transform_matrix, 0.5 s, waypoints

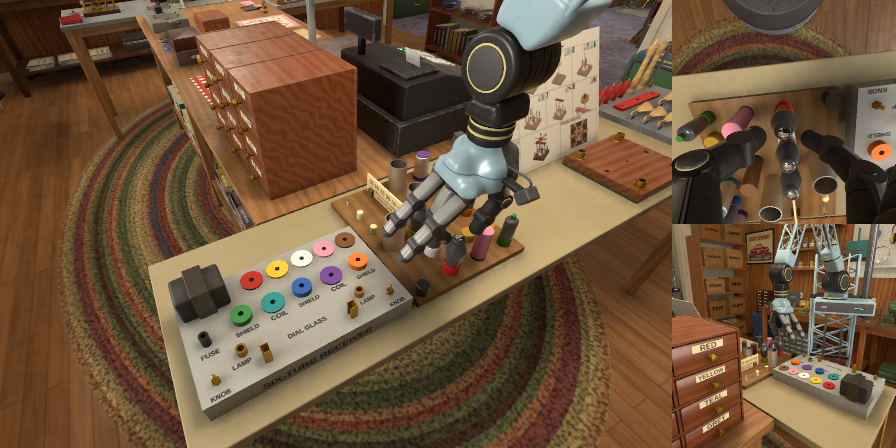R 493 -245 125, 1 0 -100, 58 82 0, 38, tips 0 -32 176, 30 125 157, 0 29 178, -30 125 157. Camera 398 239 560, 44 -59 -68, -82 -58 -3
matrix: -0.817 0.577 0.005 0.493 0.577 0.817 -0.004 -0.245 -0.006 0.000 -1.000 0.125; gripper: 0.038; thumb: 0.000 -0.032 0.176; index: 0.030 0.125 0.157; middle: 0.000 0.029 0.178; ring: -0.030 0.125 0.157

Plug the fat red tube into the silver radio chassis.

matrix: -0.822 0.570 0.005 0.494 0.570 0.822 -0.004 -0.245 -0.007 0.000 -1.000 0.103; gripper: 0.020; thumb: 0.000 -0.021 0.176; index: 0.030 0.125 0.156; middle: 0.000 0.019 0.178; ring: -0.030 0.125 0.156
